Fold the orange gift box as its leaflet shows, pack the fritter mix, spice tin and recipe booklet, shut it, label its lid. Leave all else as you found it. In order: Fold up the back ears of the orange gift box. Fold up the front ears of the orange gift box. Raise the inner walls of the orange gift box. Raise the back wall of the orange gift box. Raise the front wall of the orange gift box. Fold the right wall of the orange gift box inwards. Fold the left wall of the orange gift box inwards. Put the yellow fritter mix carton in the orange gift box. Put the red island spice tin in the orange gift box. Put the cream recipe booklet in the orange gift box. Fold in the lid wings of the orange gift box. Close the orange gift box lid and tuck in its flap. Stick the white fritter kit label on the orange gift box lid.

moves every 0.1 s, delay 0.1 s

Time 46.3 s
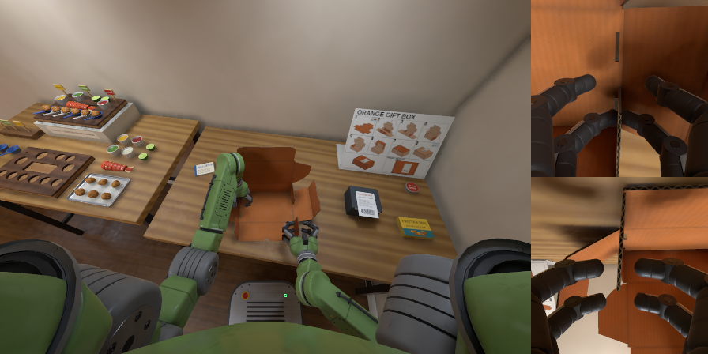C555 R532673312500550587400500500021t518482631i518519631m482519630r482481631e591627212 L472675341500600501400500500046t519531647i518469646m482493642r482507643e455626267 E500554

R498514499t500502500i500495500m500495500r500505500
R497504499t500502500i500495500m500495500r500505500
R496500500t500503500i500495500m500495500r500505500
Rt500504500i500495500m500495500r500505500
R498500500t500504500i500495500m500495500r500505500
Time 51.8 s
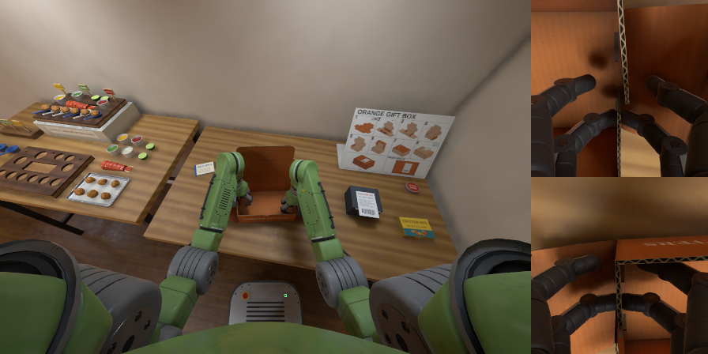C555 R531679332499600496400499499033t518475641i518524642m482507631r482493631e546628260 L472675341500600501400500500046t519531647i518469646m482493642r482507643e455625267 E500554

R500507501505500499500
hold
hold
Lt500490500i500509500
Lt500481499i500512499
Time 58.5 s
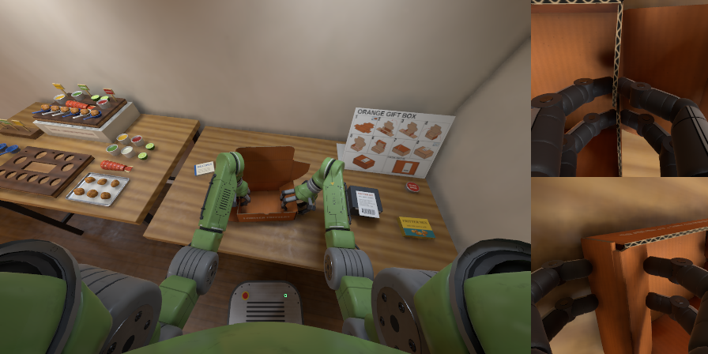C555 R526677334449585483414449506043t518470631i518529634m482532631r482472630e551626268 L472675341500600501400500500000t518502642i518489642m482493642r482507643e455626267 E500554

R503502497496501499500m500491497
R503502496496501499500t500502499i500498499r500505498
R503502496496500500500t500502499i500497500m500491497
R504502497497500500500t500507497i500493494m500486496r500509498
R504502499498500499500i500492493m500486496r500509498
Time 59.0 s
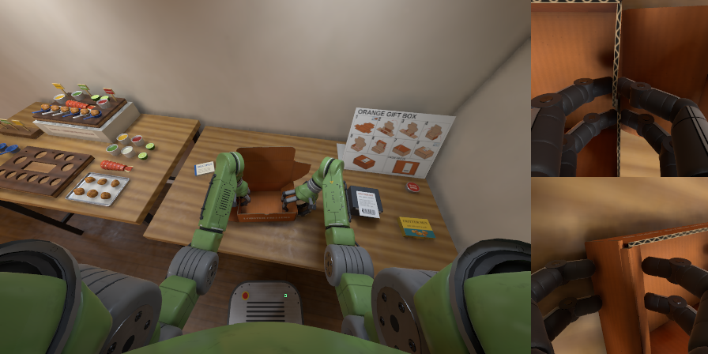C555 R527678332450584477413451510035t518474630i518525632m482528630r482477628e552625269 L472675341500600501400500500000t518502642i518489642m482493642r482507643e456626267 E500554

R504501499t500506498i500493494m500485496r500509498
Rt500504499i500494497m500487495r500508498
Rm500487495r500508498
R500500499 L500500499500500500500
hold
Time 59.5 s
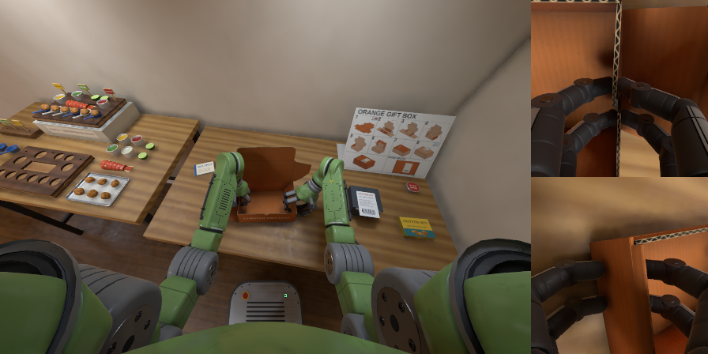C555 R528678332451584476413453511025t518480628i518521628m482524630r482480628e552625270 L472675341500600501400500500000t518502642i518489642m482493643r482507643e456626267 E500554

hold
hold
hold
R502500499
R504500499500500502500
R505501499
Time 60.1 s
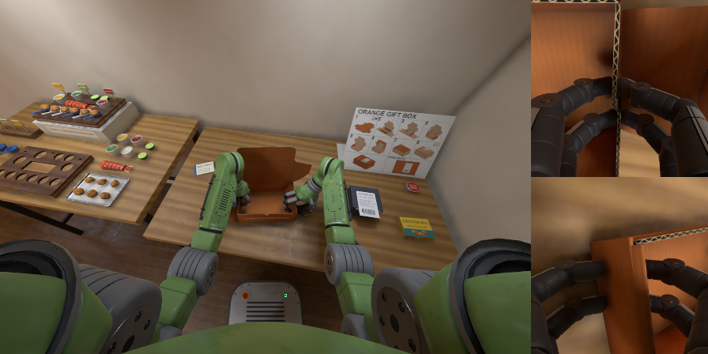C555 R529678331451584476413452511024t518481628i518521628m482523630r482481628e552625269 L472675341501600501400501500000t518502642i518489642m482492643r482506643e456626266 E500554

R504501500
R503501500 L500500500
hold
hold
hold
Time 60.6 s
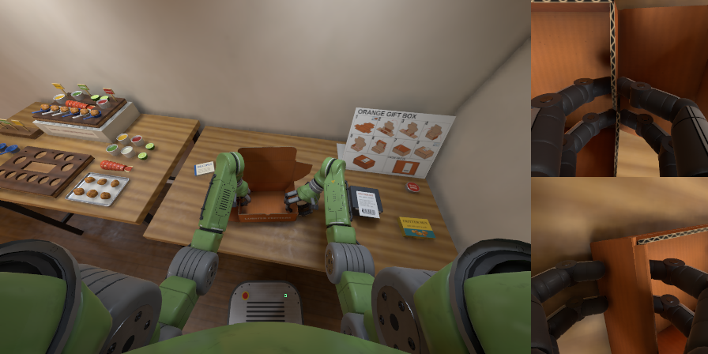C555 R529678332450584476413452511024t518481628i518521628m482523630r482481627e552625270 L472675341501600501400501500000t518502642i518489642m482492643r482506643e456626266 E500554

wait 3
Rt500503499i500491496m500484493r500511496
Rt500504498i500490495m500483491r500512495
hold
Rm500484492
R501499499
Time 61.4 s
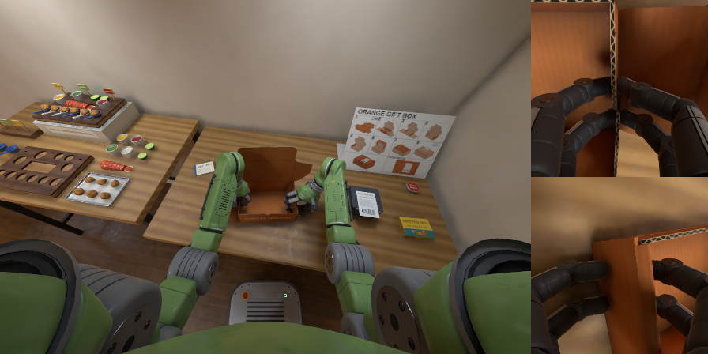C555 R529679331451584476413452511021t518482627i518519628m482521630r482483627e552625270 L472675341501600501400501500000t519502642i518489642m482492643r482506643e456626266 E500554

Rt500503499i500492496r500511496
hold
Rt500507497i500487493m500481489r500516493
Rt500509496i500483490m500477486r500519490
Rr500519490
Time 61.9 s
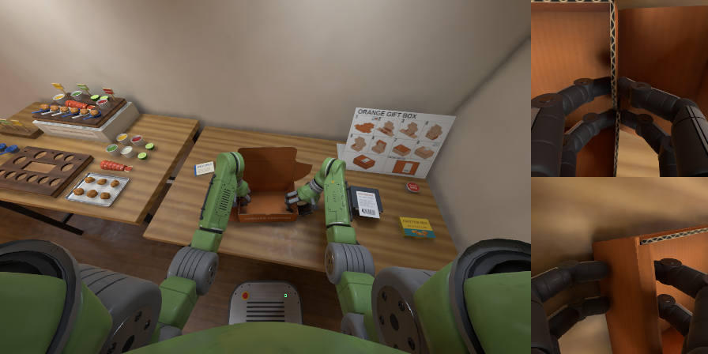C555 R530679331451584476413452511015t518485626i518516627m482517629r482485625e552625269 L472674341501600501400501500000t518502642i518489642m482492643r482506643e455626266 E500554

Rm500480487
Rm500482488r500516493 L499501499
Rt500505498
hold
Rr500515494
hold
R499498500
hold
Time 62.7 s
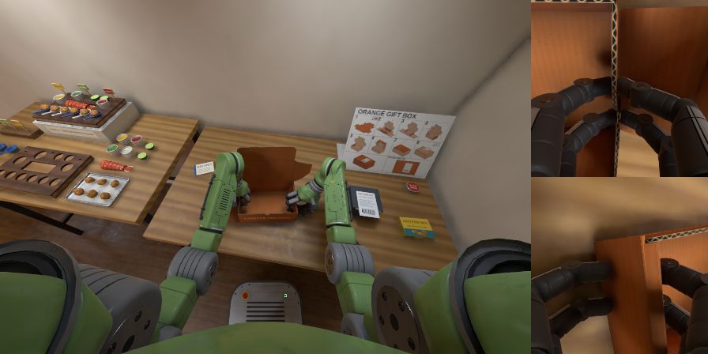C555 R530679331451584476413452511014t518486625i518516627m482516629r482486625e552625269 L472675341501600501400501500000t518502642i518489642m482492643r482506643e455626266 E500554

hold
R500503499
R500506499t500502500i500490493m500486491r500511497
R500508499t500500501i500493495m500489493r500508499
R500510499t500498503i500495497m500492495r500505501
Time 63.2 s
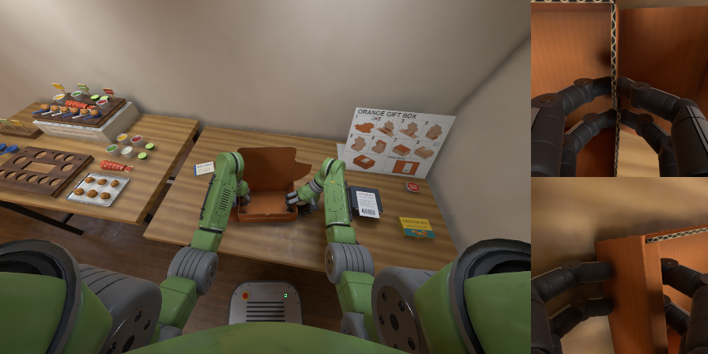C555 R530680332451584477413452511014t518486625i518516627m482516628r482487624e552626270 L472675341500600501400500500000t518502642i518489642m482492643r482506643e455626267 E500554

R500513499t500497504i500497498m500493496r500503503
R500515498t500497502i500498499m500495497r500500504
R500515498t500498500i500499500r500501503
R500515497i500499500m500495498
R501517497t500499499i500499500
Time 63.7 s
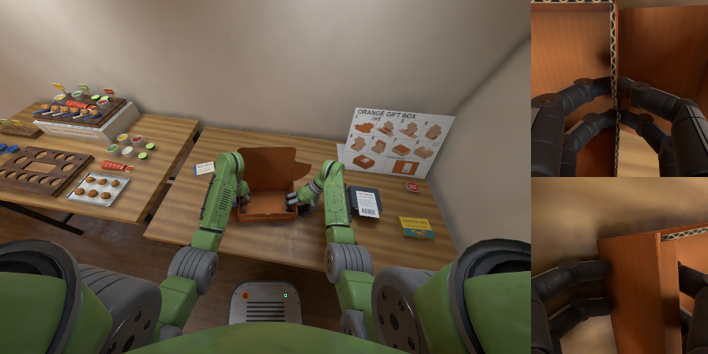C555 R530682333450584478413451510019t518483628i518517627m482518627r482486625e552627270 L472675342500600501400500500000t518502642i518489642m482492643r482506643e456626267 E500554

R500519497t500499500i500499500r500501502
R500519496t500496501i500503501m500498500r500497503
Rt500495502i500506502m500501501r500494504
Ri500505502m500500501
hold
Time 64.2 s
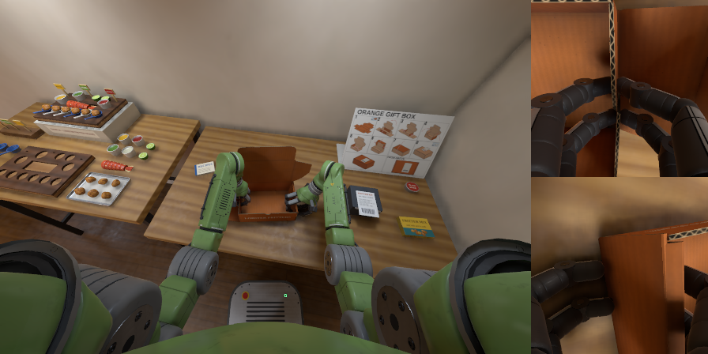C555 R530683334452585481412452509028t518478629i518522629m482522629r482487624e552628270 L472675342501600501400501500000t519502642i518489642m482492643r482506644e456626268 E500554

hold
hold
hold
hold
hold
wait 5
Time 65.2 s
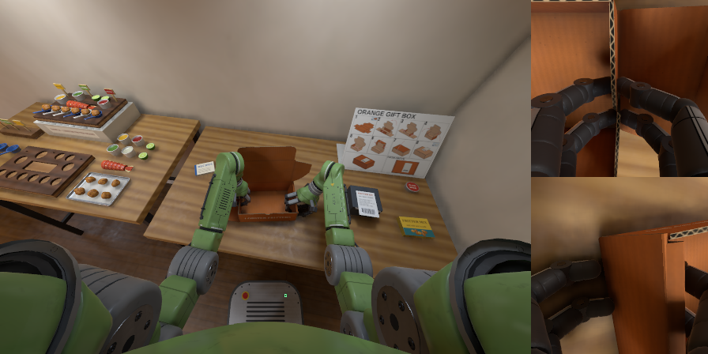C555 R530683334452585481413452509030t518477629i518523629m482522629r482487624e552628270 L472675342501600501400501500000t519502642i518489642m482492643r482506644e456626268 E500554

hold
hold
hold
hold
hold
hold
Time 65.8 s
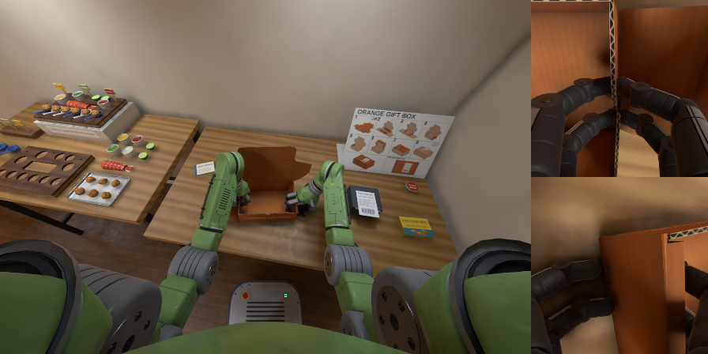C555 R530683334452585481413452509030t518477629i518523629m482522629r482487624e552628270 L472675342501600501400501500000t519502642i518489642m482492643r482506644e456626268 E500554

hold
hold
hold
hold
hold
